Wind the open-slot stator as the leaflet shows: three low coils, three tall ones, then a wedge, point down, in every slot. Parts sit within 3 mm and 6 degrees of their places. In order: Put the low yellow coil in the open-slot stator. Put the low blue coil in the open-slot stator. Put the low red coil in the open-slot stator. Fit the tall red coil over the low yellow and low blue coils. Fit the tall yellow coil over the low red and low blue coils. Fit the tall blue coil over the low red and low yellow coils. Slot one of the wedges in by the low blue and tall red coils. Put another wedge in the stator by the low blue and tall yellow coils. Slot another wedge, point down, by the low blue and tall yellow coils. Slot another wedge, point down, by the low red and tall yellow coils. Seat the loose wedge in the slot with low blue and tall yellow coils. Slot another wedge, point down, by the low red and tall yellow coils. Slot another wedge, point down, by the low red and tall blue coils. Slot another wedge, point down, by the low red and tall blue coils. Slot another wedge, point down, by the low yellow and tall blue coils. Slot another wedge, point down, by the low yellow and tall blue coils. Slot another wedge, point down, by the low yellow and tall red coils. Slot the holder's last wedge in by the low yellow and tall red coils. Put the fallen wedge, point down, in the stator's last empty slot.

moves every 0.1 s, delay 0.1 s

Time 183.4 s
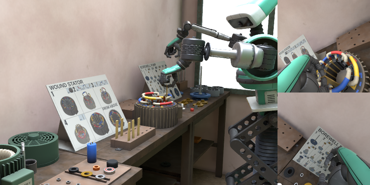C511 R554551798511599494412512545012t518528607i517567607m507543574r490540565l478539559e652523786 L537581691488599500599512490000t518463606i520448608m507455565r490458558l478459552e556526604

L500522500e499507501
L500517500
L500508499t501497498i500502499
L500503500t500499500i500501500
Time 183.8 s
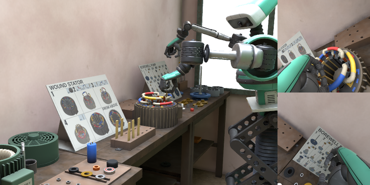C511 R554551798511599494412512545012t518528607i517567607m507543574r490540565l478539559e652524786 L536589691488599500599512489000t518463606i520448608m507455565r490458558l478459552e556529605

Lt500501500i500499500
Lt500502500i500499500
Lt500502500i500498500
Lt500503500i500497500
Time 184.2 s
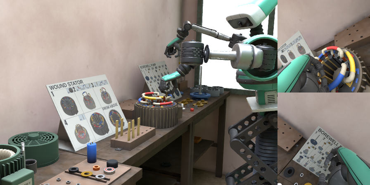C511 R554551798511599494412512545012t518528607i517567607m507543574r490540565l478539559e652524786 L536590691488599500599512490000t518465606i519447608m507455565r490458558l478459552e556529605

Lt500506502i499493500m500500501r500501501l500501501
Lt500505500i499491499m500501505r500500503l500501504
Lt500502500m500500506r500502506
L500499499t500499499i499497500m499500506
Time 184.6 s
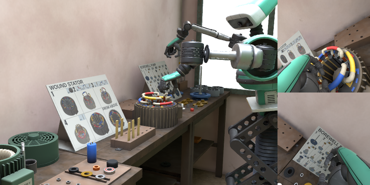C511 R554551798511599494412512545012t518528607i517567607m507543574r490540565l478539559e652524786 L536590691488599500599512490007t518470607i519440608m507456567r490458559l478460554e556529605

L499493497500501500500m499501504r500501504l500500502
L497488493m500501503
L492488482500502500500r500500502l500500502
L486492469500504500500
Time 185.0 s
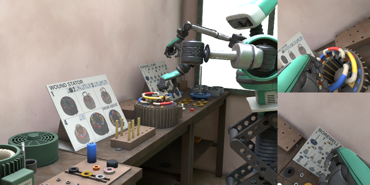C511 R554551798511599494412512545012t518528607i517567607m507543574r490540565l478539559e652524786 L536587690488599500599512489007t518469606i518437608m506457573r490460565l478460557e556528603

L479496455500506500500l501500501e509494447
L474499445500507500500e515497439
L472499440500507500500l501501501e522499435
L472500440500507499500e527502438
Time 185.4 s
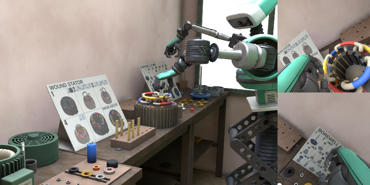C511 R554551798511599494412512545012t518528607i517567607m507543574r490540565l478539559e652523786 L528585673488599501597512481007t518469606i518437608m507457574r490460566l478460558e559526583

L472499440500508499500e532502443
L473501440500508499500e534504450
L472500440500507500500e535504456
L472500440500507500500e534504464
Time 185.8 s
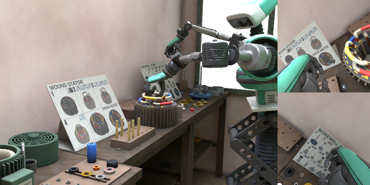C511 R554551798511599494412512545012t518528607i517567607m507543574r490540565l478539559e652523786 L517586649489599503595511471007t518469606i518437608m507457574r490460566l479461559e572528559

L472500440500507500500
L474501443500507500500
L477507450500507500500
L481514460500506500500
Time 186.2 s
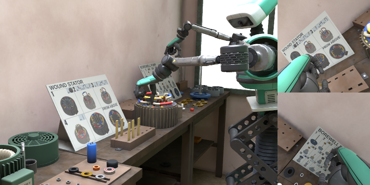C511 R554551798511599494412512545012t518528607i517567607m507543574r490540565l478539559e652523786 L506586625489599504592511461007t518469606i518437608m507457574r490460566l479461559e585530546

L488523475
L495528487
L499520496
L500509499
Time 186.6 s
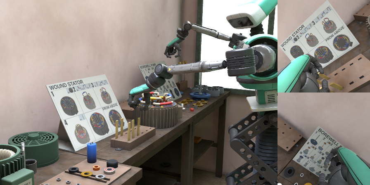C511 R554551798511599494412512545012t518528607i517567607m507543574r490540565l478539559e652523786 L500594613490599505589512457007t518469606i518437608m507457574r490460566l479461559e588532544

hold
hold
hold
hold
L502505499500502500500
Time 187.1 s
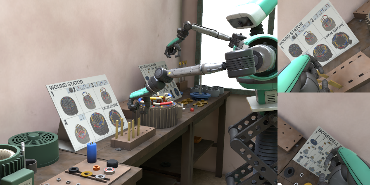C511 R554551798511599494412512545012t518528607i517567607m507543574r490540565l478539559e652523786 L500596613490599505589512457007t518469606i518437608m507457574r490460566l479461559e588533544

L503511497500503500500
L502518497
L499518500500501500500t500497500i500503500
L499514501t500495500i501505500
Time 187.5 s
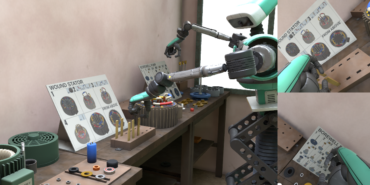C511 R554551798511599494412512545012t518528607i517567607m507543574r490540565l478539559e652523786 L501602612490599505588511454007t518469606i518437608m507457574r490460566l479461559e589534544

L499506500i501505500
Li501506500
Li500505500
Lt500499500i500505499
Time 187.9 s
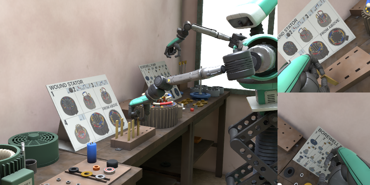C511 R554551798511599494412512545012t518528607i517567607m507543574r490540565l478539559e652523786 L500604612490599505588511454000t518464606i519444608m507457574r490460566l479461559e588535544

Lt500498500i501504499
Lt500497500
Lt500500499i500501499
Lt500498498i500503498m500500498r500500498l500500498
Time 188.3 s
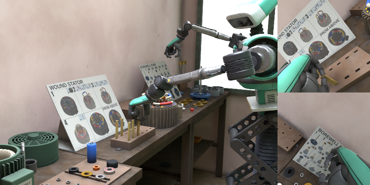C511 R554551798511599494412512545012t518528607i517567607m507543574r490540565l478539559e652523786 L500604612490599505588512454000t517463607i519447608m507457574r490460566l479461559e588535544

Lm500500497r500500497
Lt501496498i501504498m500500497r500500497l501500497
Lm500500497r500500497
Lm500500497r500500497l501499498
Li500503499m500500497r500500497l500500498
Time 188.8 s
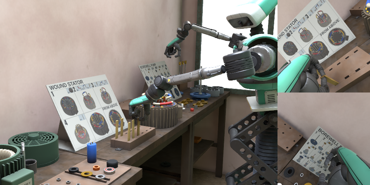C511 R554551798511599494412512545012t518528607i517567607m507543574r490540565l478539559e652523786 L500604612490599505588512454000t518463606i519448607m507456570r490460562l479461556e588535544

L500499500m500500497r500500497l500500498
L500495500
L500488500m500499497r500499498l500499498e501494499
L501472500e504490497
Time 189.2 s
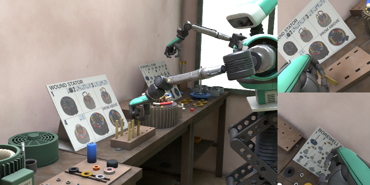C511 R554551798511599494412512545012t518528607i517567607m507543574r490540565l478539559e652523786 L500604612490599505588512454000t518463606i519448608m507456567r490460559l479460554e588535544

L500456500
L500444501r500498499
L502440503500499499500
L505440511500497499500
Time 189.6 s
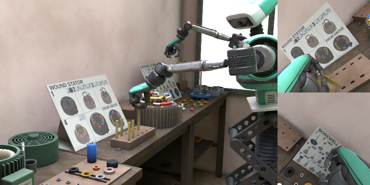C511 R554551798511599494412512545012t518528607i517567607m507543574r490540565l478539559e652523786 L500588612489599505588512454000t518463606i519448608m507455564r490459558l478459552e590531543

L509445522500494500500
L514459538500489500500e483483513
L519474550500485500500e476481520
L523488558500483500500e468481529
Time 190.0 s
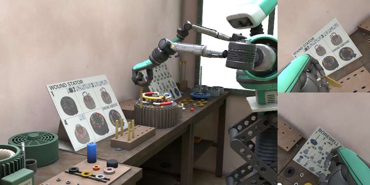C511 R554551797511599494412512545012t518528607i517567607m507543574r490540565l478539559e652523786 L504566621489599505592512462000t518463606i519448608m507455564r490458557l478459552e587525545

L525496561500482500500e463482538
L525499562500482500500e461482548
L525499562500482500500e462481557
L525500562500482500500e465483565
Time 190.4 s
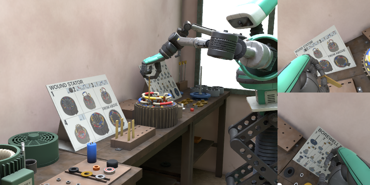C511 R554551798511599494412512545012t518528607i517567607m507543574r490540565l478539559e652523786 L514563645489599502598511486000t518463606i519448608m507455564r490458557l478459552e573518560

L525499562501482500500e471485572
L526500562501482500500e478488575
L526500562500482500500e485493579
L525500561500482500500e493496580
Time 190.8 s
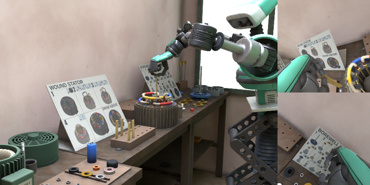C511 R554551798511599494412512545012t518528607i517567607m507543574r490540565l478539559e652523786 L523563670489599499599511512000t518463606i519448608m507455564r490458557l478459552e561512588

L524501557500484500500e501500575
L520503546500487500500e506502561
L515509533500490500500
L508519518
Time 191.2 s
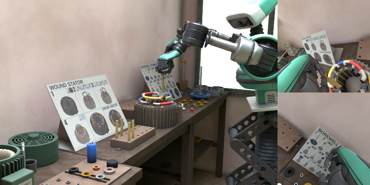C511 R554551798511599494412512545012t518528607i517567607m507543574r490540565l478539559e652523786 L533564692489599496593512534000t518463606i519448608m507455564r490458557l478459552e560511618

L503529508501498500500
L501527501
L500516500
L500506500
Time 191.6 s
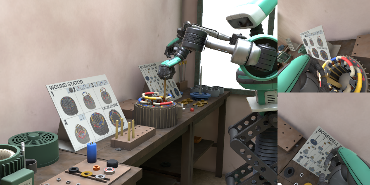C511 R554551798511599494412512545012t518528607i517567607m507543574r490540565l478539559e652523786 L535573697490599495591511540000t518463606i519448608m507455564r490458557l478459552e560516625

hold
hold
hold
L502502499
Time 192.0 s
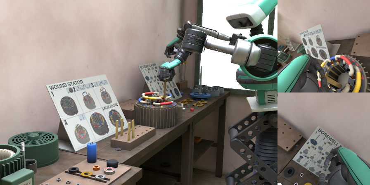C511 R554551798511599494412512545012t518528607i517567607m507543574r490540565l478539559e652523786 L535575698489599496591511539000t518463606i519448608m507455564r490458557l478459552e560517625

L504503499499501500500
L505504500
L504504500499502500500
L503506500
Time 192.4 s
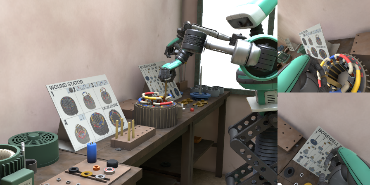C511 R554551798511599494412512545012t518528607i517567607m507543574r490540565l478539559e652523786 L536576697489599495592512538000t518463606i519448608m507455564r490458557l478459552e560518625

L501506500
L500507500
L500507500
L500507500e500501500
